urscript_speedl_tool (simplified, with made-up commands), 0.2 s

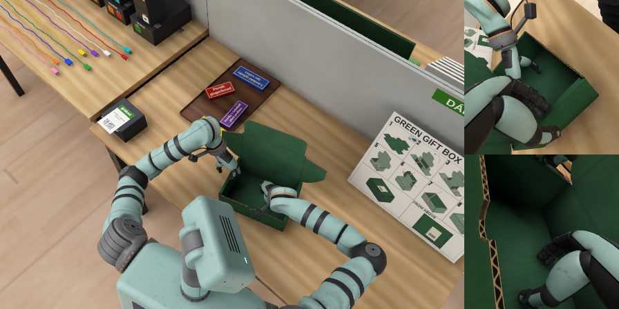R 104 1341 643, 0 100 0, -26 0 97, 48, tips 12 9 104, 17 69 105, 3 70 105. L -33 1255 696, -14 99 7, -89 -16 43, 25, tips 13 -21 105, 18 -59 107, 4 -58 106. Base. Camera 1356, -1 85 52, 100 1 0

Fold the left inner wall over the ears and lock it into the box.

right: speedl(in_tool([0.001, 0.003, 0.001, 0.00, 0.00, 0.00]), a=5)
right: rq_move(98)
right: set_thumb([0.000, 0.000, 0.000])
right: set_index([0.000, 0.000, 0.000])
right: set_middle([0.000, 0.000, 0.000])
left: speedl(in_tool([-0.001, 0.004, -0.039, 0.00, 0.00, 0.00]), a=5)
left: rq_move(153)
left: set_thumb([0.000, 0.000, 0.000])
left: set_index([0.001, 0.003, -0.003])
left: set_middle([0.000, -0.005, 0.003])
set_base([0.000, 0.000, 0.00])
